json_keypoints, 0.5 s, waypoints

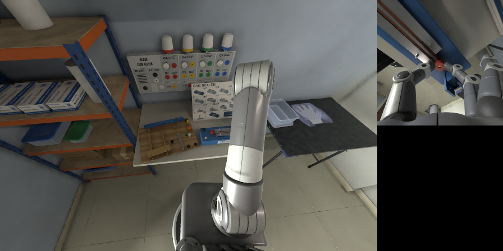R 577 -221 940, 0 -1 -100, 78 -62 0, 18, tips 0 -23 176, 30 97 175, 0 19 177, -30 101 174. Base. Camera 15 158 1683, 61 1 -79, 2 -100 0
{"arm": {"points": [577.3, -220.8, 1060.0, 562.4, -209.5, 940.0, 592.3, -233.4, 940.1], "thumb": [0.0, -23.1, 175.6], "index": [30.3, 97.2, 175.4], "middle": [0.0, 18.5, 177.2], "ring": [-30.3, 100.5, 174.3]}, "base": [0.0, 0.0, 0.000]}

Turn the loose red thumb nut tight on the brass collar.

{"arm": {"points": [577.8, -220.6, 1060.4, 557.6, -204.9, 940.3, 598.2, -237.7, 940.5], "thumb": [0.0, -29.5, 175.9], "index": [30.3, 117.5, 163.3], "middle": [0.0, 26.5, 178.3], "ring": [-30.3, 114.5, 165.3]}}
